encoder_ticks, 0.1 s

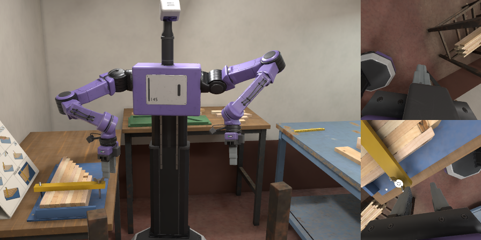R joints 69 47 101 98 42 106 119, 511 -204 925, 0 -1 -100, -98 22 0, 44. L joints 148 60 10 131 57 54 -58, 439 304 954, 33 3 -94, 89 -34 30, 0. Torso joints 815. Base. Camera 1846 132 1530, -96 -4 -27, -4 100 1
2833,2588,3194,3168,2522,3254,3402,44,3727,2731,2167,3540,2700,2658,1390,0,815,0,0,2048

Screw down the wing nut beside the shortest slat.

2852,2546,3189,3078,2537,3239,3333,44,3727,2729,2169,3541,2699,2659,1392,0,815,0,0,2048
